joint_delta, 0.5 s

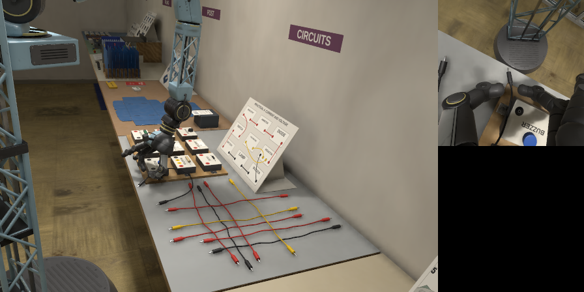R joints 32 72 0 113 -18 22 -101, 361 -218 48, -43 14 -89, 7 99 12, 24, tips 0 -24 158, 30 125 157, 0 23 161, -30 123 159. Torso joints 806. Base. Camera -431 -1201 712, 72 58 -39, 65 -75 8

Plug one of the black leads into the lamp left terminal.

R495546491482490473504499t500500500i500500500m500500500r500502498 B500500500
